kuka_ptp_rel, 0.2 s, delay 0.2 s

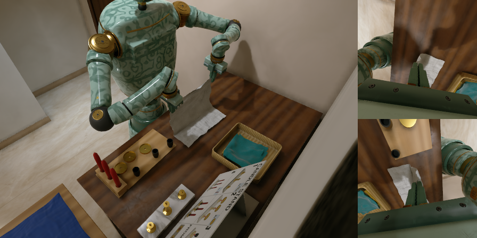R joints 66 41 -65 128 122 -122 34, 351 -124 177, -10 16 -98, -99 2 10, 2. L joints 71 49 -69 129 127 -125 32, 352 186 179, -10 -3 -99, 99 1 -10, 2. Torso joints 314. Base. Camera 897 -651 897, -48 50 -72, 74 67 -2

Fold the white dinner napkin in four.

R: PTP_REL {A1 -0.16, A2 0.01, A3 -0.01, A4 -0.02, A5 -0.21, A6 0.05, A7 -0.11}
R: GRIP(5.2)
L: PTP_REL {A1 -0.12, A2 0.00, A3 -0.06, A4 0.11, A5 -0.20, A6 0.10, A7 0.03}
L: GRIP(2.5)
